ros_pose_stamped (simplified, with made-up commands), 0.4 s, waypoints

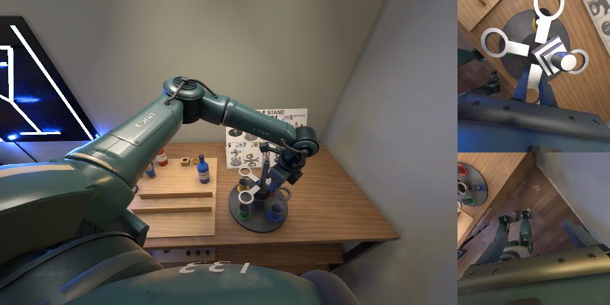R 310 -278 460, 0 0 -100, 0 -100 0, 110. L 466 71 169, 5 17 -98, 95 -32 -1, 21. Base. Head 30 40. Camera 103 42 594, 66 38 -64, 50 -87 0
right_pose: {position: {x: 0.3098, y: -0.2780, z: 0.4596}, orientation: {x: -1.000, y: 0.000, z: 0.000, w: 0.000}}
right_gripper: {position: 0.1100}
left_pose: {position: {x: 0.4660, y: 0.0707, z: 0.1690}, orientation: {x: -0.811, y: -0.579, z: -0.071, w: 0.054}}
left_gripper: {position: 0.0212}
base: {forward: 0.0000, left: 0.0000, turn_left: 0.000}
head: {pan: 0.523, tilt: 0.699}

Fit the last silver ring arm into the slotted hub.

left_pose: {position: {x: 0.4659, y: 0.0706, z: 0.1382}, orientation: {x: -0.810, y: -0.579, z: -0.071, w: 0.054}}
left_gripper: {position: 0.0362}
base: {forward: 0.0000, left: -0.0001, turn_left: 0.000}
head: {pan: 0.522, tilt: 0.699}
